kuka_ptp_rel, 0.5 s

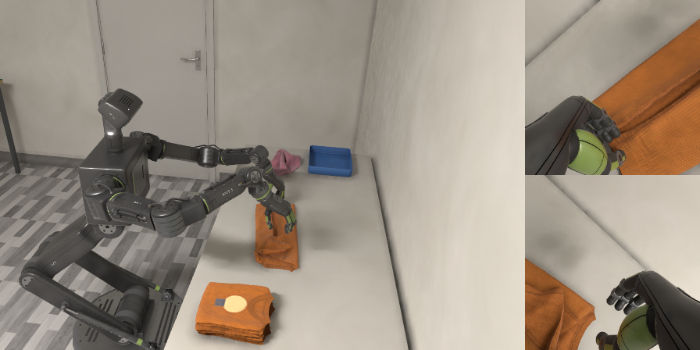R joints 102 37 -89 79 72 -72 45, 632 -195 947, 0 -1 -100, 100 1 0, 40, tips 15 20 124, 21 75 125, 4 75 125, -13 75 122, -28 76 109. L joints 67 26 -50 76 46 -90 34, 610 181 816, -21 0 -98, -98 -1 21, 17, tips 14 -30 125, 21 -61 125, 4 -62 126, -12 -62 122, -28 -63 110. Torso joints 278. Base. Camera 573 -1474 1827, 0 88 -47, 100 3 4

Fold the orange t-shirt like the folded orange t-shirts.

R: GRIP(40.3)
L: PTP_REL {A1 0.72, A2 -0.72, A3 -0.03, A4 -1.66, A5 -0.05, A6 0.28, A7 -0.69}
L: GRIP(25.8)
L: SET_thumb({thumb_x 0.5, thumb_y 1.7, thumb_z -0.5})
L: SET_index({index_x 0.0, index_y -4.1, index_z -0.3})
L: SET_middle({middle_x 0.0, middle_y -4.2, middle_z 0.0})
L: SET_ring({ring_x 0.0, ring_y -4.2, ring_z 0.0})
L: SET_little({little_x 0.0, little_y -4.3, little_z 0.0})
